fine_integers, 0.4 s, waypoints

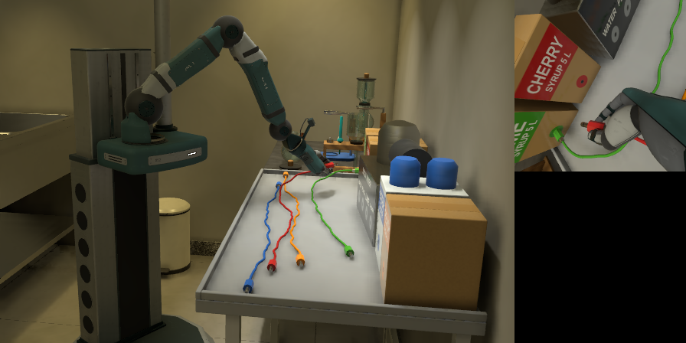R 358 557 93, -2 95 -30, 62 -22 -75, 6, tips 15 33 124, 15 61 125, 6 45 63. Base. Camera 1432 -1040 540, -64 73 -24, 75 66 2
35780,55707,9285,-17881,-6363,-4434,571,1528,3261,12397,1543,6132,12505,642,4531,6308,0,0,0

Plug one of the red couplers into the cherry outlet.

42853,54312,6606,-18467,-1154,-4534,0,2008,6612,10810,2239,2883,10815,637,4541,6311,15,0,-4
